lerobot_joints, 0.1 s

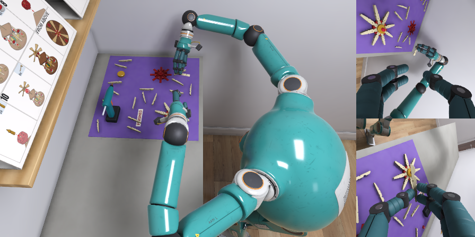R joints 104 69 -58 72 -41 88 119, 562 -162 166, -19 75 -64, 3 65 76, 1, tips 0 -9 145, 12 10 147, -12 8 147. L joints 115 97 -55 135 -67 37 26, 426 66 285, 39 -80 -45, 45 -26 85, 26, tips 0 22 145, 12 -21 146, -12 -21 146. Torso joints 380. Base. Camera 118 604 1067, 29 -49 -82, -87 -50 -1
{"right_j1.pos": 103.6, "right_j2.pos": 69.2, "right_j3.pos": -58.1, "right_j4.pos": 72.3, "right_j5.pos": -41.3, "right_j6.pos": 87.8, "right_j7.pos": 118.8, "right_grip.pos": 1, "right_thumb_x.pos": 0.0, "right_thumb_y.pos": -9.3, "right_thumb_z.pos": 145.3, "right_index_x.pos": 11.5, "right_index_y.pos": 9.6, "right_index_z.pos": 146.8, "right_middle_x.pos": -11.5, "right_middle_y.pos": 8.4, "right_middle_z.pos": 146.6, "left_j1.pos": 115.4, "left_j2.pos": 97.0, "left_j3.pos": -55.1, "left_j4.pos": 134.7, "left_j5.pos": -67.0, "left_j6.pos": 36.6, "left_j7.pos": 26.5, "left_grip.pos": 20, "left_thumb_x.pos": 0.0, "left_thumb_y.pos": 21.9, "left_thumb_z.pos": 145.5, "left_index_x.pos": 11.5, "left_index_y.pos": -20.8, "left_index_z.pos": 146.4, "left_middle_x.pos": -11.5, "left_middle_y.pos": -20.8, "left_middle_z.pos": 146.4, "t1.pos": 380.5, "forward.pos": 0.0, "left.pos": 0.0, "turn_left.pos": 0.0}

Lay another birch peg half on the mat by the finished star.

{"right_j1.pos": 96.1, "right_j2.pos": 68.2, "right_j3.pos": -53.1, "right_j4.pos": 77.8, "right_j5.pos": -28.8, "right_j6.pos": 79.1, "right_j7.pos": 122.3, "right_grip.pos": 0, "right_thumb_x.pos": 0.0, "right_thumb_y.pos": -2.1, "right_thumb_z.pos": 142.4, "right_index_x.pos": 11.5, "right_index_y.pos": 2.9, "right_index_z.pos": 144.5, "right_middle_x.pos": -11.5, "right_middle_y.pos": 2.5, "right_middle_z.pos": 144.4, "left_j1.pos": 115.4, "left_j2.pos": 95.8, "left_j3.pos": -55.5, "left_j4.pos": 134.6, "left_j5.pos": -68.8, "left_j6.pos": 36.2, "left_j7.pos": 27.7, "left_grip.pos": 20, "left_thumb_x.pos": 0.0, "left_thumb_y.pos": 21.2, "left_thumb_z.pos": 145.9, "left_index_x.pos": 11.5, "left_index_y.pos": -20.0, "left_index_z.pos": 147.1, "left_middle_x.pos": -11.5, "left_middle_y.pos": -20.0, "left_middle_z.pos": 147.1, "t1.pos": 380.5, "forward.pos": 0.1, "left.pos": 0.0, "turn_left.pos": 0.0}
